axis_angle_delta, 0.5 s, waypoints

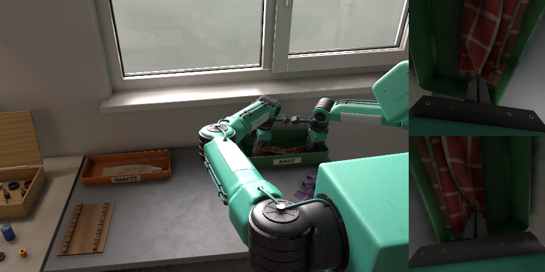R 783 -137 43, 32 4 -95, 95 -5 31, 2. L 782 85 57, 14 14 -98, -99 6 -13, 2. Base. Camera -316 417 829, 85 -10 -52, -14 -99 -4

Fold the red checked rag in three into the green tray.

right position: 0.4 0.1 -0.5; rotation: 0.00 1.00 0.03 9.7; gripper: 0.4
left position: 0.0 0.0 -0.4; rotation: -0.33 0.90 0.27 0.1; gripper: 0.2
base: 0.0 0.0 0.0
